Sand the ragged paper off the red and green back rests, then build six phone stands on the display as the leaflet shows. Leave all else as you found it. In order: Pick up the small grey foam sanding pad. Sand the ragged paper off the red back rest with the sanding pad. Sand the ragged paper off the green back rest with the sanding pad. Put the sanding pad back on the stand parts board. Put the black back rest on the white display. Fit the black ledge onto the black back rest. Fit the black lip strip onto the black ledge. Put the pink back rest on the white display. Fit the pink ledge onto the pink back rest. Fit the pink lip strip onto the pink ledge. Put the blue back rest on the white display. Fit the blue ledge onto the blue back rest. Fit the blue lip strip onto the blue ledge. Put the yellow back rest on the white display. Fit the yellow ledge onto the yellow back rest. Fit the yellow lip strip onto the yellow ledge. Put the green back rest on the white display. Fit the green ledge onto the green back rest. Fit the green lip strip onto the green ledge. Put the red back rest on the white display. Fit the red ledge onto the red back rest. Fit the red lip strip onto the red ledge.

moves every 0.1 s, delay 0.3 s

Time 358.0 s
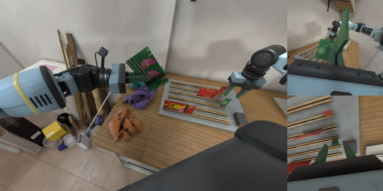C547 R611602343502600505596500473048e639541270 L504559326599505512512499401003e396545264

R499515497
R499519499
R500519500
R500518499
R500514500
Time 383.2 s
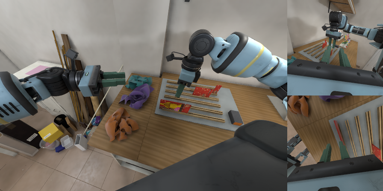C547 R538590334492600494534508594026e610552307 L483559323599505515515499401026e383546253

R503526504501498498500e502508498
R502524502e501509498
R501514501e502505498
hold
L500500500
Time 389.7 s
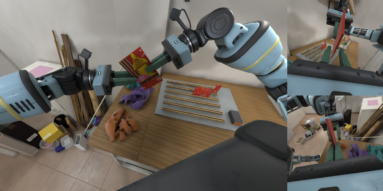C547 R500552327417555487485500599003e609555307 L494560326599504515515499401026e390547260

L500500500
L500500500500500500474
L500500500
hold
hold
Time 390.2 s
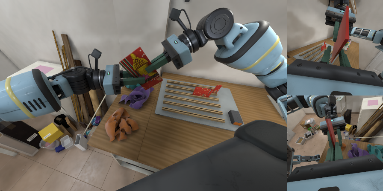C547 R500552327417555487485500599003e610555307 L499560326599504515515499401026e392548262

hold
hold
R500500500500500500523
hold
hold
hold
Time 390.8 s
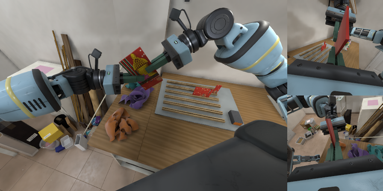C547 R500552327417555487485500599004e609555307 L499560326599504515515499401003e392548262

R502499500
R512492502
R523486504
R533486507500501499500e518489487
R539493510500501496500e521489484
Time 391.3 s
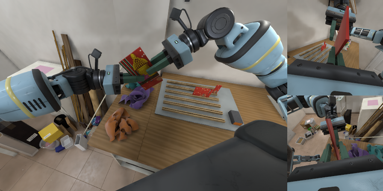C547 R503551328417555487485500599026e611554306 L499560326599504515515499401003e392548262

R540507514500503490500
R539521518499505485500
R539529520499506483500
R541531521499507483500
R543532521499507482500
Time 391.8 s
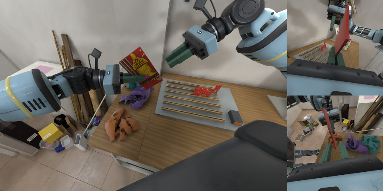C547 R523551334425566491490503599026e620549299 L499559326599504515515499401003e392547262

R543532521499506482500
R543531521499506482500
R542531520499506482500
R542530520500506483500e502498498
R543530521500507483500e501498499
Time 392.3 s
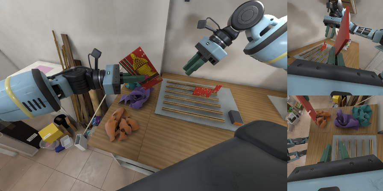C547 R547568346450586497504506600026e623549296 L499559326599504515515499401003e392547262

R544529521500507482500e499501501
R542529520499506482500e497503503
R539527518499506482500
R534524515500506483500
R526523512500505488500
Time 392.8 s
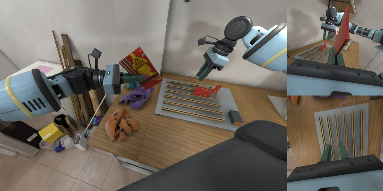C547 R571585357480598500517504598026e623549296 L499559326599504515515499401003e392547262

R519524510500503493500
R512525507500501496500
R507523503
R502514501
hold
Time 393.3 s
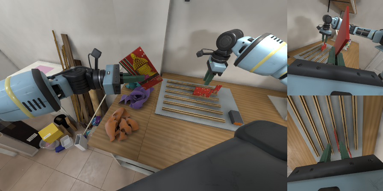C547 R584598363500600499525501597026e621552297 L499559326599504515515499401003e392547262

hold
hold
R500507500501500500500
R500515500
R500520500
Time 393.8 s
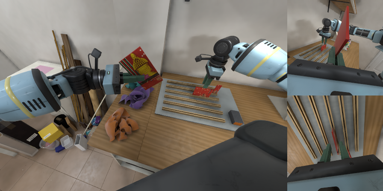C547 R585602364500600500525500597026e622553297 L499559326599504515515499401003e392547262

R500520501
R500518500
R500515500
R500509500
hold
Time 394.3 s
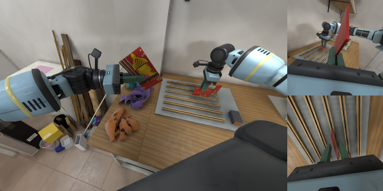C547 R585611364500600501525499597026e622556296 L499559326599504515515499401003e392547262

hold
R500499500501500500474
hold
hold
hold
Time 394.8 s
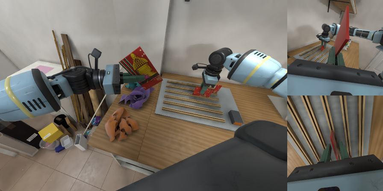C547 R585614364500600501525499597017e622556296 L499559326599504515515499401003e392547262

hold
R500500501500500500500
hold
hold
R500490501
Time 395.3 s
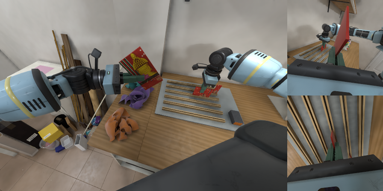C547 R585614364500600501525499597003e622556296 L499559326599504515515499401003e392547262

R500479501
R501467501
R500459500e501486501
R498454498
R495452497499500500500
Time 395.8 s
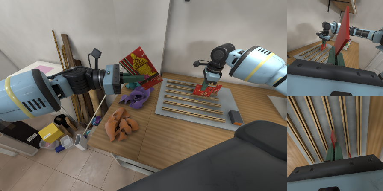C547 R585605364500600501525499597003e622554296 L499559326599504515515499401003e392547262

R490459495497503502500
R487469492495506504500
R486478491493509507500
R486484491492512509500
R483486491492513509500
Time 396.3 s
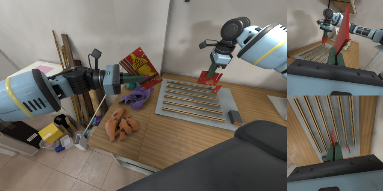C547 R581583361497600498529503596003e620549299 L499560326599504515515499401003e392548262

R481485490492513509500
R479484488491512509500
R479484488491512510500
R479484488491513510500
R479484489492513509500e502497498
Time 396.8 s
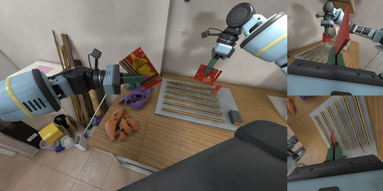C547 R571574356478596485549524584003e618548301 L499560326599504515515499401003e392548262

R478484489492512509500e503496497
R479483489491512510500
R479483489491513510500
R479483489492513510500
R479484489492513510500
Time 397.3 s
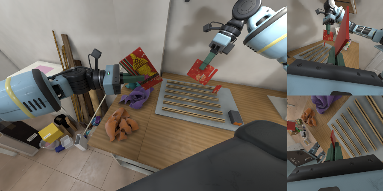C547 R559565350457587478561546565003e618547301 L499560326599504515515499401003e392548262

R479483490491513510500
R479483490491512510500
R479483490492512509500
R479483491492513509500
R480483491492513510500
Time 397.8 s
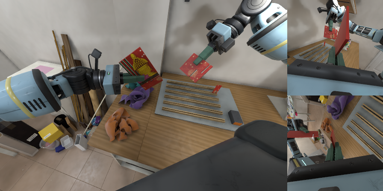C547 R547555344436574478563567540003e621547298 L499560326599504515515499401003e392548262

R483486493492513510500
R486490495492512509500
R483494494494508507500
R478498493497504504500
R476504494
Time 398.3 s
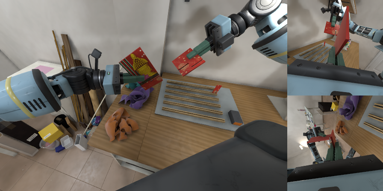C547 R537547339420558486557581513003e625547294 L499560326599504515515499401003e392548262

R479508495
R488506497
hold
hold
hold
